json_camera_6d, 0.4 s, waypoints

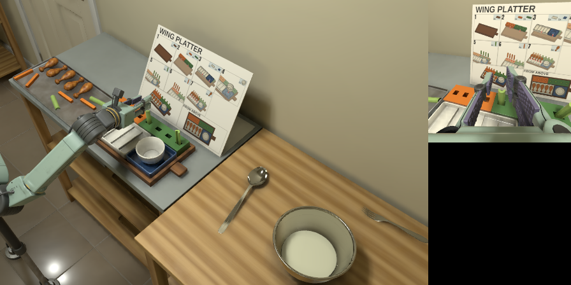R -235 -135 1329, 45 -40 80, 88 36 -32, 27. Base. Camera 1035, 0 -68 -74
{"arm": {"position": [-0.235, -0.135, 1.329], "rotation": [0.160, -0.844, -0.511, 0.879, 0.358, -0.316], "gripper": 0.027}, "base": [0.000, 0.000, 0.000]}

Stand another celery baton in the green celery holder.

{"arm": {"position": [-0.234, -0.133, 1.338], "rotation": [-0.024, -1.000, 0.005, 0.999, -0.024, 0.045], "gripper": 0.027}, "base": [0.000, 0.000, 0.000]}
